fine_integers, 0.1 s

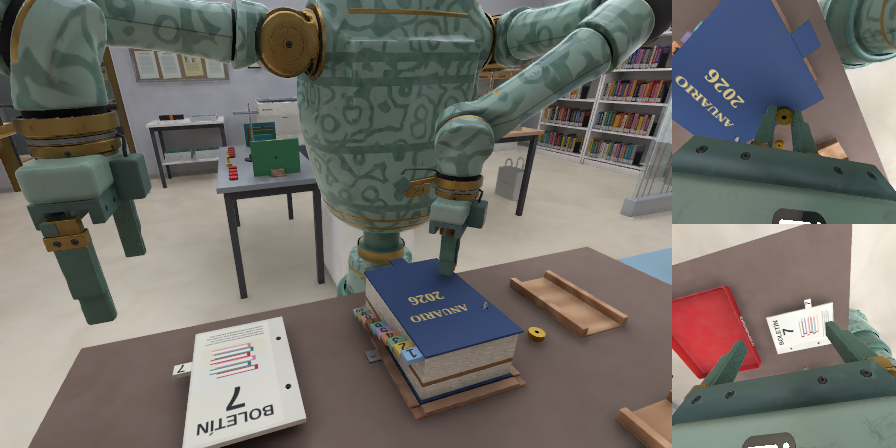R 363 -500 230, -1 0 -100, -100 9 1, 110. L 323 -52 113, 1 0 -100, -61 79 -1, 22. Base. Camera 713 -401 403, -86 33 -40, 37 93 -3
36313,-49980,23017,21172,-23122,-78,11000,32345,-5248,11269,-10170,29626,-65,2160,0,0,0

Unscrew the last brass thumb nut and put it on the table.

36299,-50004,23007,21174,-23124,-78,11000,32338,-5266,12002,-10031,29685,-100,1178,-4,-4,-2
